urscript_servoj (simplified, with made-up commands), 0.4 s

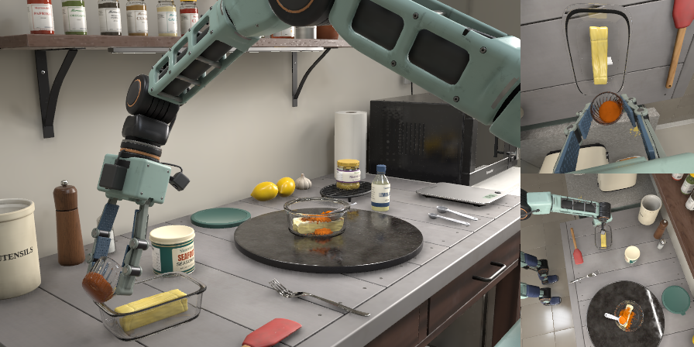R joints -4 55 -4 65 29 65 72, 656 123 102, -3 38 -92, -100 -9 0, 60. Torso joints 428. Camera -41 544 422, 66 -72 -21, -74 -67 -2
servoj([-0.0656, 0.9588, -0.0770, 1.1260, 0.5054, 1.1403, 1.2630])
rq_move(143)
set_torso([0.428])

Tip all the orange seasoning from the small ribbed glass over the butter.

servoj([0.1129, 1.0194, 0.0487, 1.1552, 0.6842, 1.1422, 1.1218])
rq_move(163)
